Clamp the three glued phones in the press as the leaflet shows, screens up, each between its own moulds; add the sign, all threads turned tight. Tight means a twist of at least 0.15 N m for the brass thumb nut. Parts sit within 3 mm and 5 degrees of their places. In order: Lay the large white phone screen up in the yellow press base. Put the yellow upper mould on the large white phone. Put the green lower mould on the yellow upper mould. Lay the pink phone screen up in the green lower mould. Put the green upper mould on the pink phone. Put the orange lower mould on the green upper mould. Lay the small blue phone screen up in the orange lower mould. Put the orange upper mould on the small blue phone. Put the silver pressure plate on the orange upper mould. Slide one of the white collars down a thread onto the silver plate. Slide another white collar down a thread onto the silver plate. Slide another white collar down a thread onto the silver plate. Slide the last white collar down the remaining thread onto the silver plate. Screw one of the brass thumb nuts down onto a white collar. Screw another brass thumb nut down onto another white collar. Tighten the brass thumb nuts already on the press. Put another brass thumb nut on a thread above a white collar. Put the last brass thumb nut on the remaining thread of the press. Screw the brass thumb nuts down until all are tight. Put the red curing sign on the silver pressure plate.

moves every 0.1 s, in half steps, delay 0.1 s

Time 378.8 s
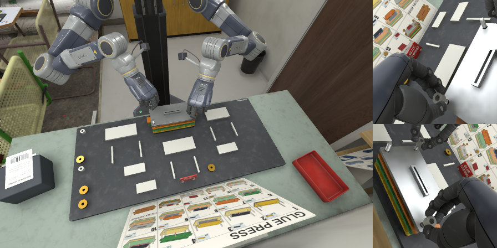C558 R471636357500600500576500435009t516534624i524559625m506557625r490543556l478542551e380617379 L514636349500600500534500594008t515467624i524444625m506442625r490457556l478458551e579611423

hold
hold
R498510502 L500508502
R498518502 L500518502
R500520502 L498520502
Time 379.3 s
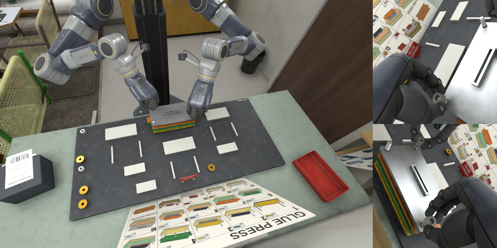C558 R471637356500600500576500436009t516534624i524559625m506557625r490543556l478542551e379617380 L515637349500600500534500594008t515467624i524444625m506442625r490457556l478458551e578612424

R500516502 L498516502
R498510502 L500510502
hold
hold
